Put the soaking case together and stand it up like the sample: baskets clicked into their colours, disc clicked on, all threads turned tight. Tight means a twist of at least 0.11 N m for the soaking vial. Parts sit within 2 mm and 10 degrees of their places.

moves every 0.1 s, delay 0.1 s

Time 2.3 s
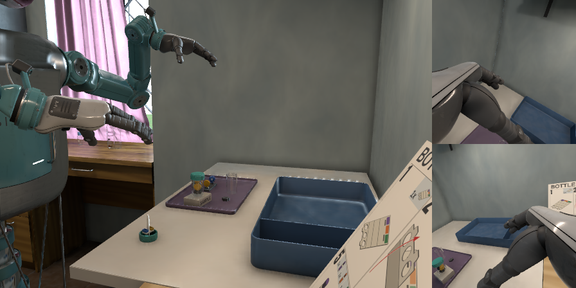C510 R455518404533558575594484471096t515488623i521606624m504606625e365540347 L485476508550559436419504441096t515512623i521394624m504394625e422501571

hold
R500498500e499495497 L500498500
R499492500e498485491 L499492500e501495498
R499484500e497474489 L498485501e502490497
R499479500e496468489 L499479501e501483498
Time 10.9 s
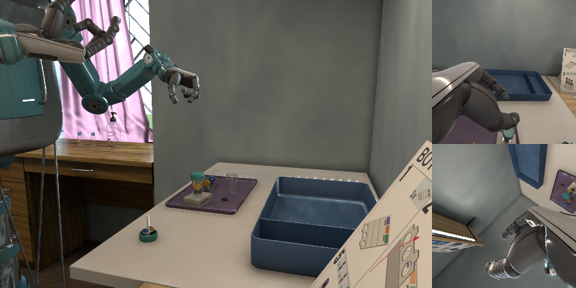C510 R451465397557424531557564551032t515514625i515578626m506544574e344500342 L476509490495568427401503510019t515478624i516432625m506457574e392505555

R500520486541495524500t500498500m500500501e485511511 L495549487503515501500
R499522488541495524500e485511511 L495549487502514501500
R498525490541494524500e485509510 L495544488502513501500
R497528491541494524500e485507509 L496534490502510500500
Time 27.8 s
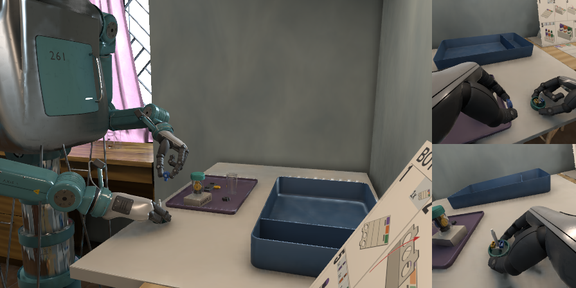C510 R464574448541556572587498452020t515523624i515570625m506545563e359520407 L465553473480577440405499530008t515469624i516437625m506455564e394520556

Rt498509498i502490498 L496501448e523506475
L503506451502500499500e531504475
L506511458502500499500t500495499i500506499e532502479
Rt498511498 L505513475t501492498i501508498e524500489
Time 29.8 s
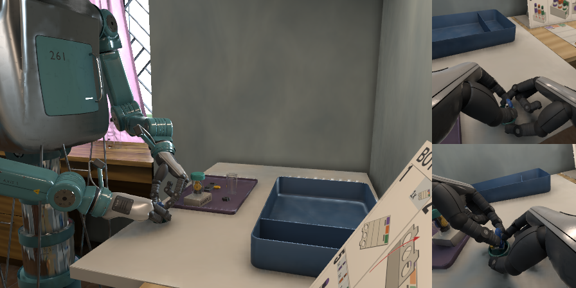C510 R464573448541556572587498452020t515523624i516570625m506545563e359520407 L466566448467579449407482533008t515469625i516438626m507455563e422520544

Rt499513497i501487497 L499500498t500496499i500504499m500501503
Rt499514497i501486497 L499500498t500497499i500503499m500501504
Ri502486497 Lm500501504
L500501500t500498499i500503499m500500504
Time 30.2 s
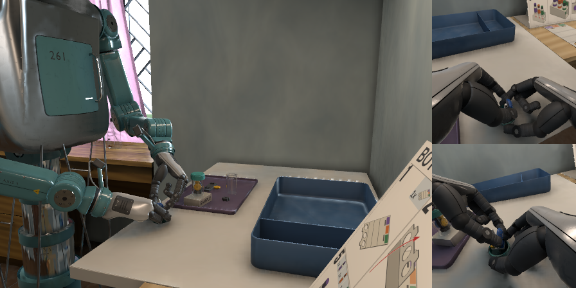C510 R464573448541556572587498452019t515523624i515570625m506545563e359520407 L465566448467579449407482533008t515469624i515437625m507456567e421520544

Rt499513498i502487497 L501501501t501496499i501504499
L502501502t501492498i501508498m500500501
Rt499511498i501488497 L502500501500500499500t501489497i502511497m500500497
Rt499510498i501490498 L502500500500500498500t501488497i502512497
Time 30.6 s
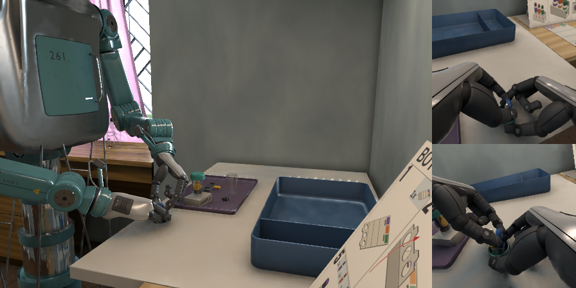C510 R464573448541556572587498452019t515523624i516570625m506545563e359520407 L466566448467579449407483533007t516469624i515438625m507456568e422520544

Rt499508498i501491498 L500500500498500494500t501489497
Rt499507499i501492499 L498500501495500490500t501490497i501510497m500500497
Rt499506499i501492499 L496500502493500487500t501491498i501508498
Rm500500501 L495501503492499485500t500493498i500506498m500499498
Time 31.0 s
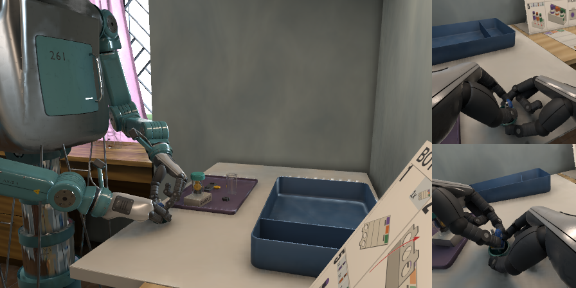C510 R464573448541556572587498452020t515523624i515571626m506545563e360520407 L465566448477580444406497534007t516469624i516439625m507456564e417521546

Ri501492498 L496501502494500488500t500494499i500504499
Rt499505499i501493498m500500502 Lt500495499i500504499m500500501
Rt498504499i500495499m500499502 Lt500496499i500504499m500500503
Rt498505499i500494499m500499503 Lt500497499i500503499m500501504
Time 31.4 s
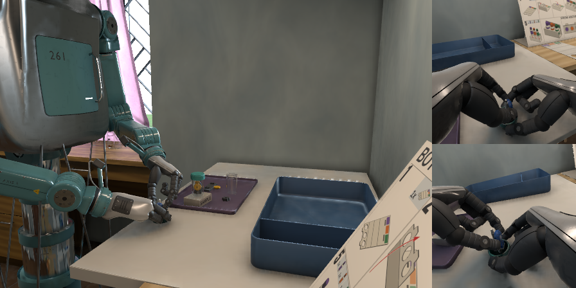C510 R464574448541556572587498452020t515522624i516571625m506545564e360520407 L465566449485579440406508534008t515470624i515438626m507456565e412521548

Rt499509498i501490498m500500501 L499500500m500500504
Rt499512498i502487497m500501499 Lt500498500i500502500m500500502
Rm500501498 Lt500499500i500501500m500500499
Rm500500498 Lt500501500i500500499m500500498
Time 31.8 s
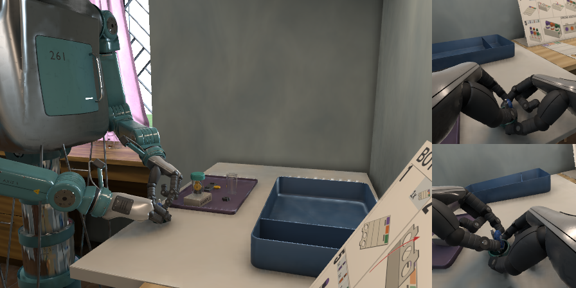C510 R464574448541556572587498452020t515523624i516570625m506545565e359520407 L465566449485579440406508534009t515470624i515437626m507456568e412521548

Rt499511498i501489498 Lt500501500i500499500m500500498
Rt499510498m500500499 Lt500502500i500498500
Rt499509498i501490498 Lt500503500i500497500
Ri501491498 Lt500503500i500497500
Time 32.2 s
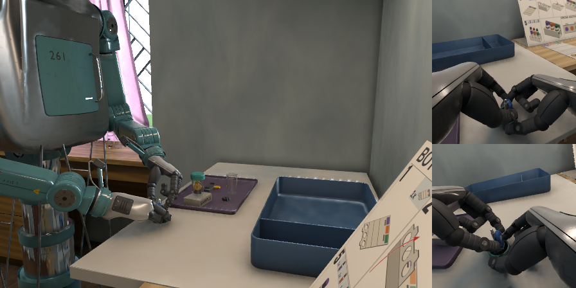C510 R464574448541556572587498452020t515523624i516570625m506545563e359520407 L465566449485579440406508534012t515472625i515435626m507456566e412521548

Rt499507498i501492498 Li500497500m500500502
Rt498507499 Lm499499504
Lm499500504
Rt499511498i501489498 L500499500499500500500m499499504
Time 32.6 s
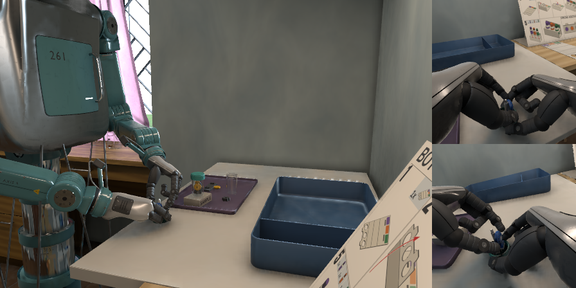C510 R464573448541556572587498452020t515522624i516570625m506545563e359520407 L465566449485579440406508534015t515474624i515432626m506456569e412521548

Rt499514497i501487497 L501496501497499503500i500501500m500500502
Rt499513497 L501493501495499506500m500500502
Rt499512497i501488497 L501491501495500508500m500500502
Rt499511498i501489498 L500491501495500508500m500500502
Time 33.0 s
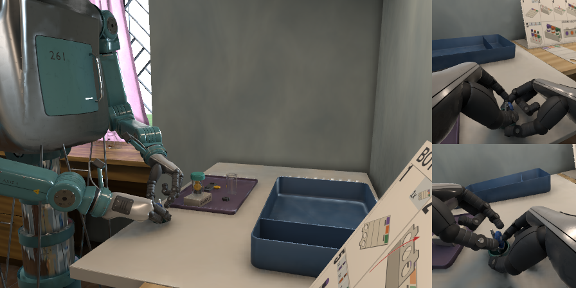C510 R464574448541556572587498452019t515523624i515570625m506545563e359520407 L465564449480574436406503533015t515474624i515432626m506456572e414521550

Rt499510498i501490498 L501494501496500505500m500500502
Rt499509498 L500498500498500502500
hold
Rt499508499i501491498
hold
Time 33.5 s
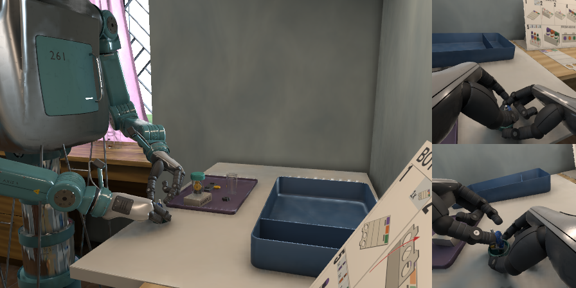C510 R464574448541556572587498452020t515523624i515570625m506545563e359520407 L465562449477571433405500533015t515474624i515433626m506456573e416520551

Lt500495500i500506500
hold
Rt499508498i501492498 Lt500495500i500507500
Rt499507499 Lt500495500i500506500
Ri501493499 Lt500496500
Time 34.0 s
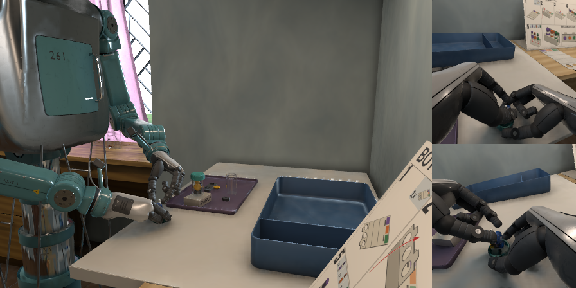C510 R464574448541556572587498452020t515523624i515570625m506545563e359520407 L464562449477571433405500533006t515469624i515440626m506456574e416520551

Rt499509498i501491498 Lt500495500
Rt499511498i502488498 Lt500497499i501504498m500501500
Lt500498500i500501500m500501501
Rt499510498i501489498 L501502500
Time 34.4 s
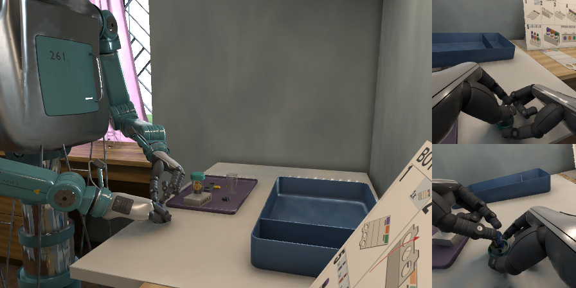C510 R464574448541556572587498452020t515523624i516570625m506545563e359520407 L464562449477571433405500533000t515464624i516444625m506457574e416520551

Rt499509498i501490498 L501505500
Rt498508498i500492498 L500507501
Rt499507499i501493499 L500508502
Rt498506499 L500510503i500500499
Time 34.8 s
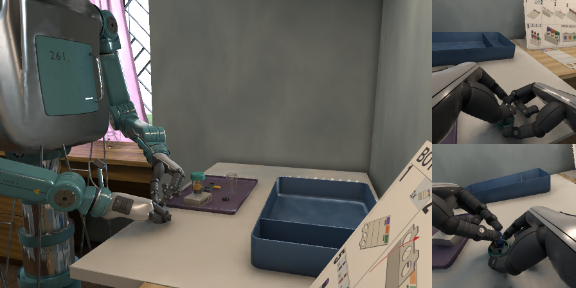C510 R464574448541556572587498452020t515523624i515570625m506545563e360520407 L465564449477570433405501533000t517464625i516443626m506457574e416520551

Rm500500501 L499512504
L498512503t497499500
Lt495499500
Rt498505499i500493498m500500501 L498505501
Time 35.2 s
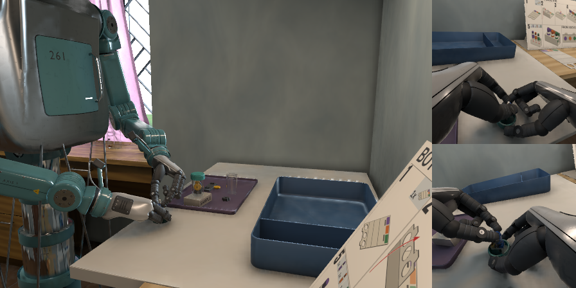C510 R464574448541556572587498452020t515523624i516571626m506545564e360520407 L465565450477570432405501533000t519464625i516442625m506457575e416520552

Ri500494498 L499496499t493500500
Ri500494499m500499502 L499487497t493500499
Rt499507499i501492499 L500480498t494500499
Rt499511498i502488498m500500501 L501475502t500500499
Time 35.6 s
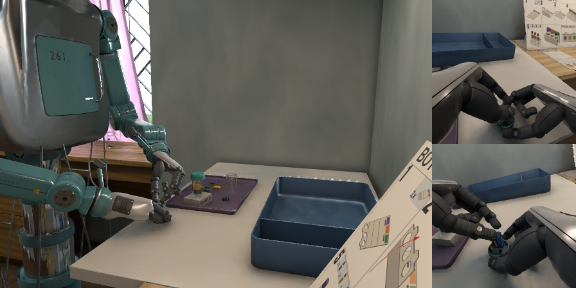C510 R464573448541556572587498452020t515522624i515571625m506544565e359520407 L465561449477571433405500533000t513463624i516442625m506457575e416520552

Rt499513498i502486497m500501498 L503472507t503500500
Rt499511498i501488497 L503477508
Rt499509498i501491498
Rt499507499i501493499m500500499 L500498501
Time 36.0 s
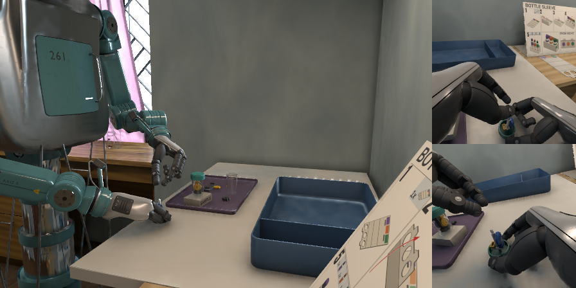C510 R464573448541556572587498452020t515523624i515570625m506545564e359520407 L466551452477571433405500533000t515463624i516443625m506457575e416520554

Rt499505499i501495499
Rm500499501
Rt498504499i500495499m500499502 L500499501t500499500i500502500
Rm500499503 L498497510501499500500t500496500i500504500
Rt499506499i501493499 L496495521503497500500
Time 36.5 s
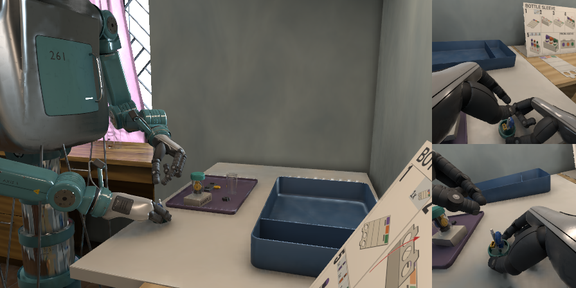C510 R464574448541556572587498452020t515522624i515571626m506544565e359520407 L465551452477571433405500533000t515463624i516443625m506457575e416520556

Rt499509498i501491498m500501500 L496493535504496499500t500496500i500504500e489494528
Rt499510498i501490498m500501498 L498492542504495499500t500497500i500504500e490491534
L499495530503497499500t500498499i500503499e493493524
Ri501490498m500500498e503499494 Lt502487495i503514494m500500498
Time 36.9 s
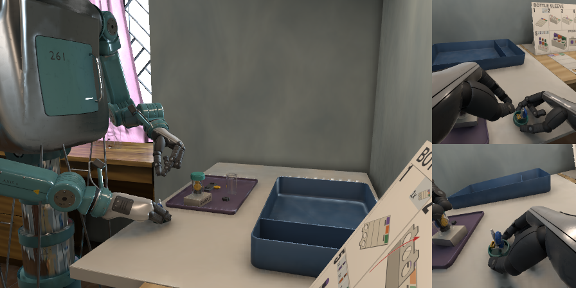C510 R464574448541556572587498452020t515523624i515570625m506545565e359520407 L464548467482574436404500527000t515460624i516447626m506457575e411517567

Rm500500498 Lt503474489i505526487m500500497
Re504498492 L501500499t501485495i502513495m500500497
Lt501492498i500503499m500500497
Lt502496499i501502499m500500497
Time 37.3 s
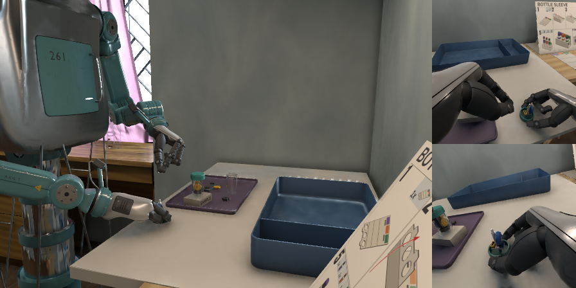C510 R464574448541556572587498452020t515523624i515570625m506545563e361519404 L464548467482575436404500527000t513458624i517450625m506457572e411517567

Re504498493 Lm500500497
Lt501496499m500500497
Re504498492
Li500504499m500499499
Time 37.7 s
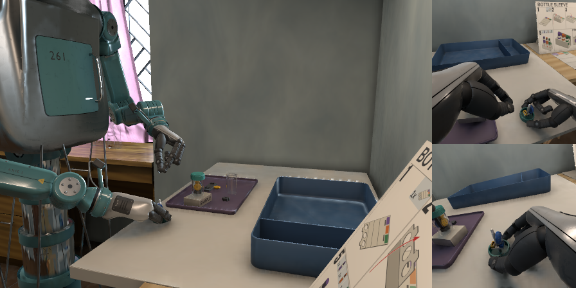C510 R464574448541556572587498452020t515523624i515570625m506545563e362519401 L464548467482575436404500527000t514458624i518448626m506457568e411517567

Re506497491
Rt499508499 Lt501497499
Re508496489 Lt501497498
Re510495486 Lm500500501
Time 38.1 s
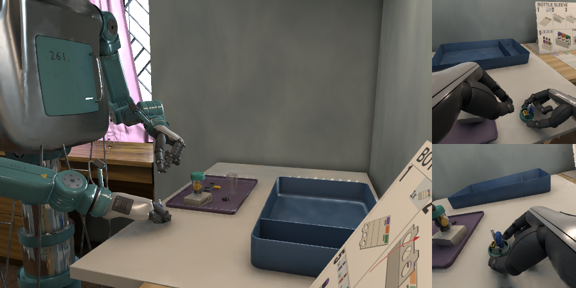C510 R464574448541556572587498452020t515523624i515570625m506545563e364517397 L464548467482575436404500527000t514459624i517448626m506456567e411517567

Re512494484 Li501503499
Rt499507498i501492498e514493483
Rt498506499i501493499e518491482
R500500501500503500500i501494499m500500501e514493488 L505501508501499500500
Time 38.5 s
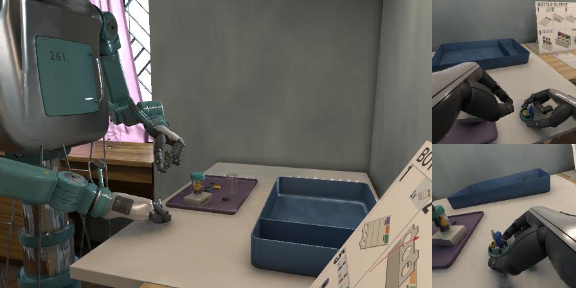C510 R464574448541556572587498451020t516522624i515570625m506545563e371514390 L464548467482575436404500527000t514459623i518448626m506456568e411517567

R499499501500510500500t499508499i501491498e501500502 L514505526503496500500t500497499
R498499502500516500500t499510499i501490498 L522508540505494499500
R497499503500518500500t500509498i501491498 L525509545506494499500
R498500502500518500500i501492498m500500499 L526510545506494499500
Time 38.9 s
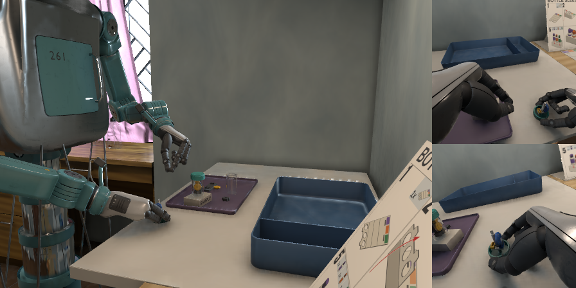C510 R464573448550556566581498441020t514522624i516570625m506545564e370515392 L470550477486578439402499522000t514459623i518448626m506456568e412514573

R498500502500519500500t501507499i501493499 L527509544506494499500
R498500503500519500500i500494499m500500501 L528511541506494499500
R498500503500519500500t501509498i501491498m500500501e497508527 L532514537506495499500
R499500502499518500500 L536518531505495499500
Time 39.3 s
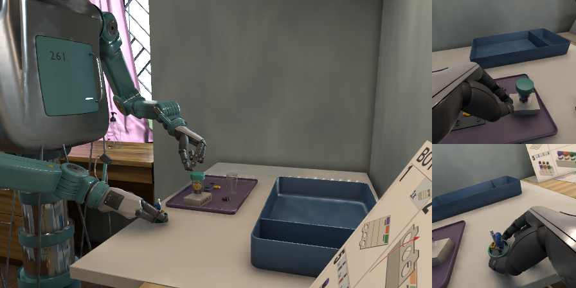C510 R464573448567556548559498419020t514522624i515570626m506545564e366520405 L483555497492583445401499513000t514459623i518448626m506456568e416507583

R499500503499518500500t501507499i501492499m500500499 L540521525504495499500
R499500503500519500500t501508499i501492498 L535524518503496499500
R499501503500519500500t501510498i501490498 L523526511503498499500
R499500503500519500500t501509499i501491498 L511525505
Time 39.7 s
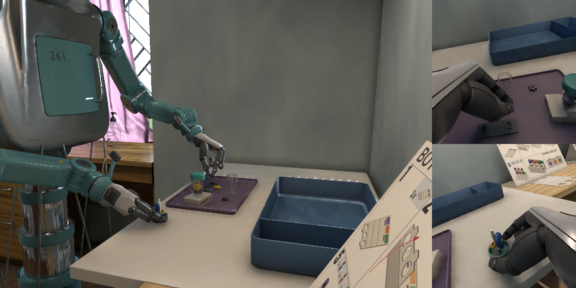C510 R464573449578556528535498406020t514522624i516570625m506545563e366522418 L498564507496586449400500507000t514459623i518448626m506456568e423507580

R499500503500518500500i500492498 L504518502
R500501503500517500500 L500512501
R500502502500513500500t501508499i500493499 L500508500
R500501501500509500500t501507499i501494499 L500505500
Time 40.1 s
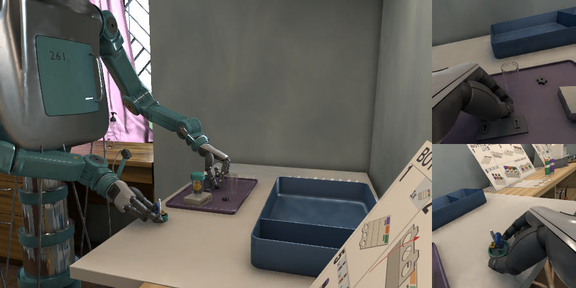C510 R463573449582556508511498401020t515522625i515570625m506545563e369522431 L500572508497587450400500507000t514459623i518448626m506456568e424508578

Rt500506499m500500501
R500501500t499504499i501495499m500500502
Ri501496499m500499503
Rt499503499m500499503
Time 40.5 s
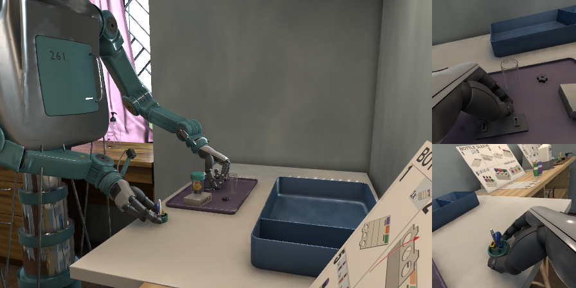C510 R463573449583556503505498400021t516522625i515570625m506545564e370522432 L500572508497587450400500507000t514459623i518448626m506456568e424508578

Rt499504499
Rt500501500i500498500m500501500 L501500501
Rt500499500i499500500m500501498 L502500503
Ri500501500 L504500506t500498499
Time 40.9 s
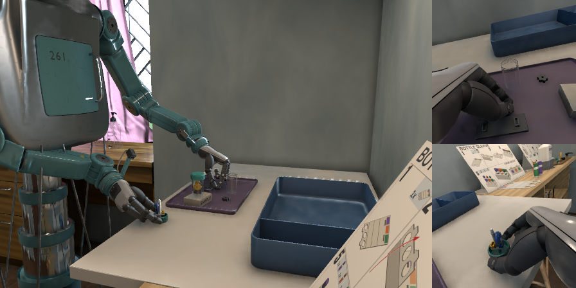C510 R463574449583556503505498400022t516521624i515571625m506545566e370522432 L500572509497587450400500507000t514459623i518448626m506456568e424508578

Rt500498500i500502500 L506500508
Rt499497500i500502500 L508500511
R501500500500499500500t499494500i500505500m500500501 L509500513
R501499499500493500500t499492500i500506500m500499505 L509500515t501497499
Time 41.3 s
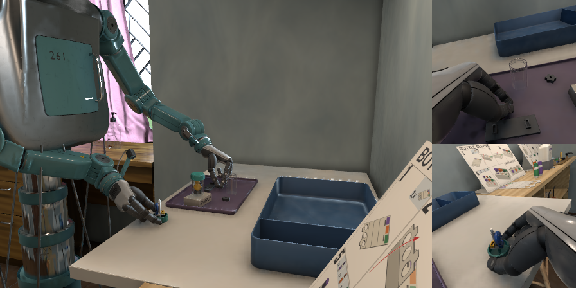C510 R463574449583556504506498400026t516519624i515574625m506545565e370522432 L503572513497587450400500507000t514459623i518448626m506456568e427506581

R501498498500486500500t499492500m500499507 L510500516
R500498497500482500500t499497500i500503500m500499507 L510500515
R500499497500481500500t500501500m500500505 L510500514
R501500497500481500500t500502500e495498464 L508500512
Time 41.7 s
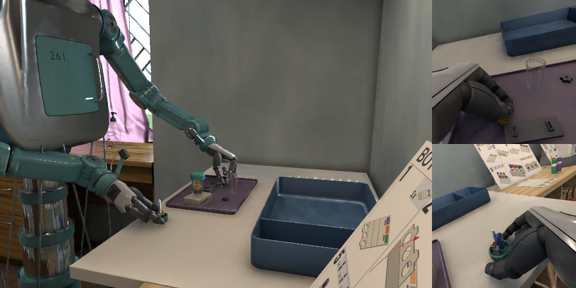C510 R464573449579556523529498404034t515513624i515579625m506543573e366522421 L507572519497587450400500507000t514459623i518448626m506456568e431502583

R501500497500481500500 L506499509
R501500497500481500500 L503495504e504494505
R501500498500481500500 L501490499e501495504
R502499497500481500500 L499488497506502499500e499499502
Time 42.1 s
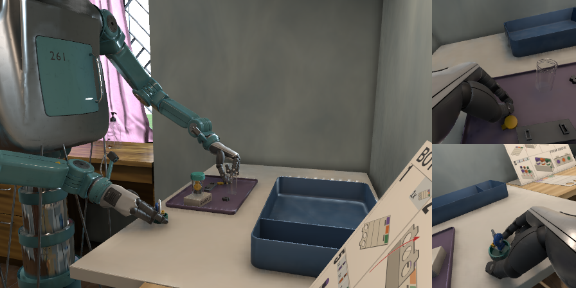C510 R464573449570557543554498416033t515514624i515579625m506544574e366520407 L509570521497587450400500507000t514459623i518448626m506456568e432499585

R502500497500481500500 L500488498513503498500
R502500497500481500500 L500488498517504498500
R502500498500481500500e502492481 L500488498517505498500
R502500498500481500500 L500488498518505498500
